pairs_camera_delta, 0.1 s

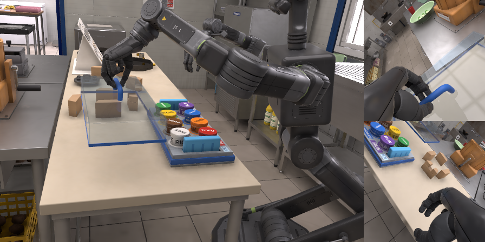R 57 -243 1486, -8 93 36, -77 17 -62, 31, tips 15 24 124, 24 70 125, 6 70 125, -10 40 66, -21 39 60. L -188 -112 926, -8 93 37, 96 -2 27, 8, tips 16 -33 124, 24 -57 125, 5 -56 125, -10 -41 57, -22 -41 51. Base. Camera 457, 8 -93 -37

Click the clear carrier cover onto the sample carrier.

R: position x=+12 y=-18 z=+41 rotation rx=-0.3 ry=+8.8 rz=+3.7 grip=+1 thumb thumb_x=+0 thumb_y=+0 thumb_z=+0 index index_x=+0 index_y=+0 index_z=+0 middle middle_x=+0 middle_y=+0 middle_z=+0 ring ring_x=-1 ring_y=+0 ring_z=+0 little little_x=+1 little_y=-1 little_z=+0 | L: position x=+48 y=-6 z=+23 rotation rx=+0.1 ry=+0.2 rz=-0.4 grip=-8 thumb thumb_x=+0 thumb_y=-23 thumb_z=-10 index index_x=-3 index_y=+11 index_z=-4 middle middle_x=+0 middle_y=+11 middle_z=-5 ring ring_x=+0 ring_y=-1 ring_z=-1 little little_x=+0 little_y=+0 little_z=+0 | base forward=+0 left=+0 turn_left=+0.0
